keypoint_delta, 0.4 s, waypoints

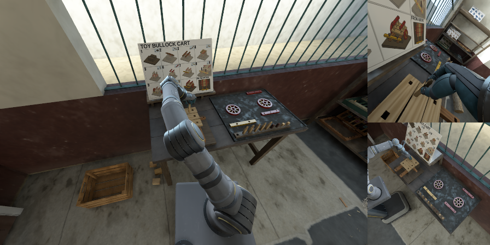R 33 484 552, -2 98 20, 97 -3 23, 0, tips 13 31 104, 13 51 105, 5 38 53. Base. Camera 1448, 0 76 65, 100 0 0

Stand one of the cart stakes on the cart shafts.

R430509516494499498502499500t501511496i502489496m500500500 B500500500
